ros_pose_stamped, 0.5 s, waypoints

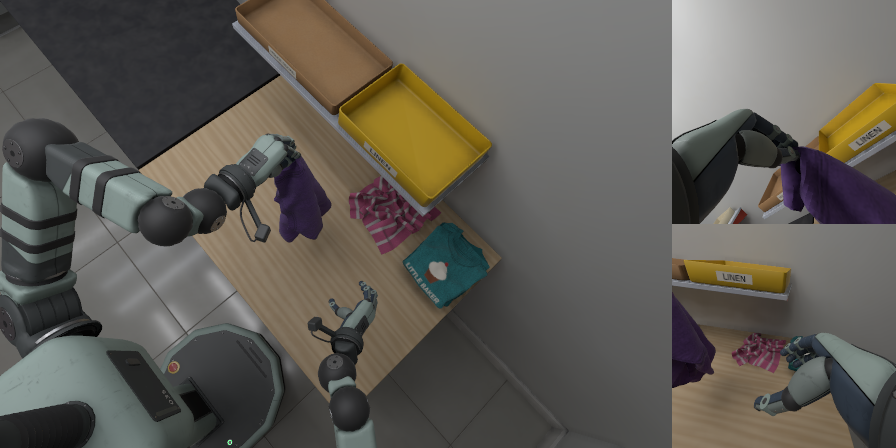R 521 -119 1097, 21 65 -73, 96 -26 4, 65, tips 12 1 104, 18 78 106, 3 78 105, -10 78 102. L 580 123 1332, 65 7 -75, -74 -14 -66, 0, tips 12 -32 106, 18 -43 106, 4 -42 106, -10 -39 102. Base. Camera 378 -163 1963, 26 20 -95, 74 -67 6
right_pose: {position: {x: 0.5209, y: -0.1188, z: 1.0968}, orientation: {x: -0.734, y: -0.570, z: -0.304, w: 0.209}}
right_gripper: {position: 0.0646}
right_thumb: {thumb_x: 0.0122, thumb_y: 0.0007, thumb_z: 0.1043}
right_index: {index_x: 0.0179, index_y: 0.0777, index_z: 0.1056}
right_middle: {middle_x: 0.0029, middle_y: 0.0781, middle_z: 0.1052}
right_ring: {ring_x: -0.0105, ring_y: 0.0782, ring_z: 0.1024}
left_pose: {position: {x: 0.5796, y: 0.1230, z: 1.3322}, orientation: {x: -0.717, y: 0.602, z: -0.241, w: 0.254}}
left_gripper: {position: 0.0000}
left_thumb: {thumb_x: 0.0118, thumb_y: -0.0320, thumb_z: 0.1056}
left_index: {index_x: 0.0184, index_y: -0.0431, index_z: 0.1058}
left_middle: {middle_x: 0.0042, middle_y: -0.0415, middle_z: 0.1059}
left_ring: {ring_x: -0.0104, ring_y: -0.0386, ring_z: 0.1024}
base: {forward: 0.0000, left: 0.0000, turn_left: 0.000}

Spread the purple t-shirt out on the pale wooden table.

right_pose: {position: {x: 0.5337, y: -0.0982, z: 1.0919}, orientation: {x: -0.768, y: -0.493, z: -0.345, w: 0.221}}
right_gripper: {position: 0.0653}
right_thumb: {thumb_x: 0.0123, thumb_y: 0.0011, thumb_z: 0.1042}
right_index: {index_x: 0.0179, index_y: 0.0785, index_z: 0.1056}
right_middle: {middle_x: 0.0029, middle_y: 0.0783, middle_z: 0.1052}
right_ring: {ring_x: -0.0105, ring_y: 0.0790, ring_z: 0.1023}
left_pose: {position: {x: 0.5802, y: 0.1226, z: 1.3344}, orientation: {x: -0.758, y: 0.545, z: -0.226, w: 0.279}}
left_gripper: {position: 0.0003}
left_thumb: {thumb_x: 0.0174, thumb_y: -0.0672, thumb_z: 0.0864}
left_index: {index_x: 0.0151, index_y: -0.0208, index_z: 0.0947}
left_middle: {middle_x: 0.0041, middle_y: -0.0303, middle_z: 0.0995}
left_ring: {ring_x: -0.0104, ring_y: -0.0385, ring_z: 0.1024}
base: {forward: -0.0001, left: 0.0002, turn_left: 0.000}
